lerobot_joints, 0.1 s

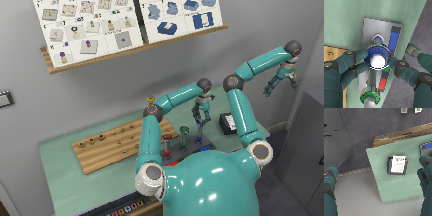R joints 133 23 79 88 61 115 -4, 341 -490 405, 0 0 -100, 0 100 0, 126, tips 0 -75 146, 12 74 147, -12 74 147. L joints 116 13 -68 66 -85 97 -81, 456 -140 192, 0 -1 -100, -93 -38 0, 30, tips 0 24 145, 12 -24 147, -12 -23 146. Torso joints 451. Base. Camera -671 374 1376, 72 -19 -67, -26 -96 -1
{"right_j1.pos": 133.3, "right_j2.pos": 22.7, "right_j3.pos": 78.6, "right_j4.pos": 88.4, "right_j5.pos": 61.0, "right_j6.pos": 114.7, "right_j7.pos": -4.4, "right_grip.pos": 100, "right_thumb_x.pos": 0.0, "right_thumb_y.pos": -74.9, "right_thumb_z.pos": 145.6, "right_index_x.pos": 11.5, "right_index_y.pos": 73.6, "right_index_z.pos": 146.7, "right_middle_x.pos": -11.5, "right_middle_y.pos": 73.6, "right_middle_z.pos": 146.7, "left_j1.pos": 115.9, "left_j2.pos": 13.4, "left_j3.pos": -67.7, "left_j4.pos": 65.6, "left_j5.pos": -84.9, "left_j6.pos": 97.2, "left_j7.pos": -80.5, "left_grip.pos": 24, "left_thumb_x.pos": 0.0, "left_thumb_y.pos": 24.1, "left_thumb_z.pos": 145.4, "left_index_x.pos": 11.5, "left_index_y.pos": -24.0, "left_index_z.pos": 147.3, "left_middle_x.pos": -11.5, "left_middle_y.pos": -22.8, "left_middle_z.pos": 146.3, "t1.pos": 451.2, "forward.pos": 0.0, "left.pos": 0.0, "turn_left.pos": 0.0}

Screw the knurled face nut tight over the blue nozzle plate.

{"right_j1.pos": 133.3, "right_j2.pos": 22.7, "right_j3.pos": 78.6, "right_j4.pos": 88.4, "right_j5.pos": 61.0, "right_j6.pos": 114.7, "right_j7.pos": -4.4, "right_grip.pos": 100, "right_thumb_x.pos": 0.0, "right_thumb_y.pos": -74.9, "right_thumb_z.pos": 145.6, "right_index_x.pos": 11.5, "right_index_y.pos": 73.6, "right_index_z.pos": 146.8, "right_middle_x.pos": -11.5, "right_middle_y.pos": 73.6, "right_middle_z.pos": 146.8, "left_j1.pos": 116.4, "left_j2.pos": 13.3, "left_j3.pos": -68.4, "left_j4.pos": 65.3, "left_j5.pos": -84.6, "left_j6.pos": 96.7, "left_j7.pos": -57.7, "left_grip.pos": 25, "left_thumb_x.pos": 0.0, "left_thumb_y.pos": 24.1, "left_thumb_z.pos": 145.3, "left_index_x.pos": 11.5, "left_index_y.pos": -23.6, "left_index_z.pos": 146.3, "left_middle_x.pos": -11.5, "left_middle_y.pos": -22.9, "left_middle_z.pos": 146.3, "t1.pos": 451.2, "forward.pos": 0.0, "left.pos": 0.0, "turn_left.pos": 0.0}
